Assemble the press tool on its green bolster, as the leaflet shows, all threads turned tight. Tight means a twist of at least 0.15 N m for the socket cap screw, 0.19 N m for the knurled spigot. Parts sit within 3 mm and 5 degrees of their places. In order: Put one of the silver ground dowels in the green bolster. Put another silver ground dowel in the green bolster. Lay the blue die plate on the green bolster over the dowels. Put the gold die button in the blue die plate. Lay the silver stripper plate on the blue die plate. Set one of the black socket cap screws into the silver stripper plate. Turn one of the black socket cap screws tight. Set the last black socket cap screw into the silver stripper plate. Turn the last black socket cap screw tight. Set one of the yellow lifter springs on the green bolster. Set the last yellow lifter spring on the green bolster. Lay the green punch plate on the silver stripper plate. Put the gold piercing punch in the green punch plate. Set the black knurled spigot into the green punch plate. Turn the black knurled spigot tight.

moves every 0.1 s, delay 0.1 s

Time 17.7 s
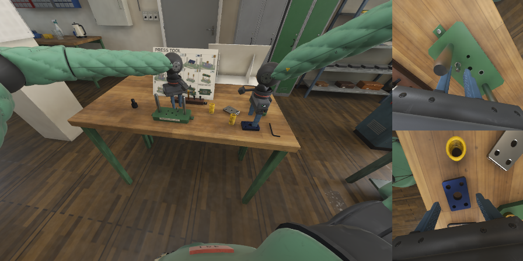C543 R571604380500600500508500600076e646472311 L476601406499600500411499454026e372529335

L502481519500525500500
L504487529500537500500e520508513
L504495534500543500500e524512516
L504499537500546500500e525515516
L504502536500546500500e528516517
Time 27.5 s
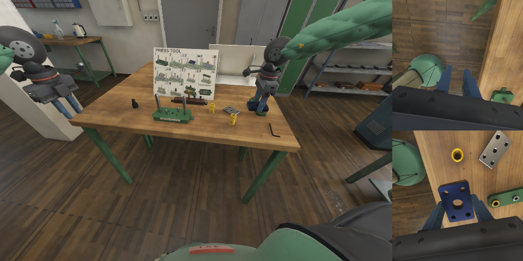C543 R571584380499600500508500600056e655473301 L389575352500600500531500595026e311539254

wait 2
R501497499
hold
R502496499
R504496499500501500500
R506495499500502500500
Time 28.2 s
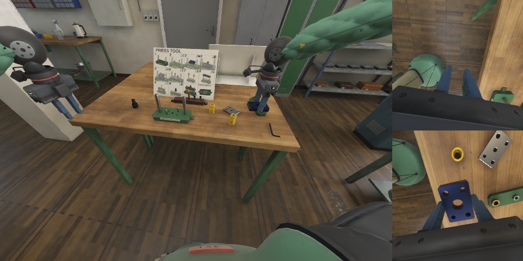C543 R572584380499600500508500600056e655474301 L389576352500600500531500595026e312539254

R507495499500502500500
R508494498500502500500
R510494498500503500500
R511494498500503499500
R513494499500503499500
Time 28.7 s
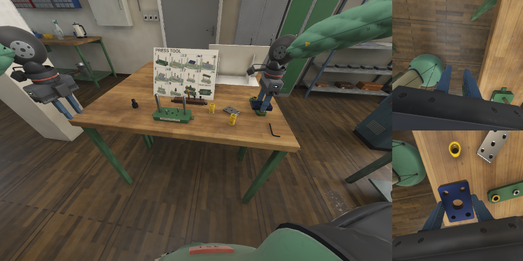C543 R576583380499600500512500599056e658474298 L389576352500600500531500595026e311539254

R514494499500504500500
R515493498500504500500e508508496
R516493497500504500500
R517494497500505500500
R518494497500506500500e508507494
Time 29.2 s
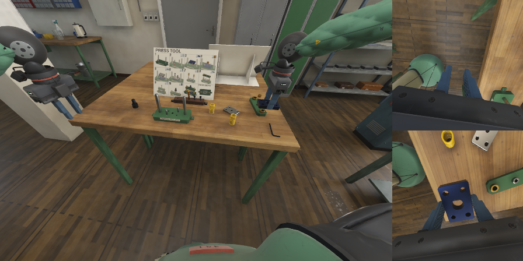C543 R583581380500600500519500598056e662477293 L389576352500600500531500595026e311539254

R519494497500506500500e510510493
R520495496500506500500e510511493
R520496496500506500500e511512492
R521497495500506499500e512514493
R522498495500507499500e514518492
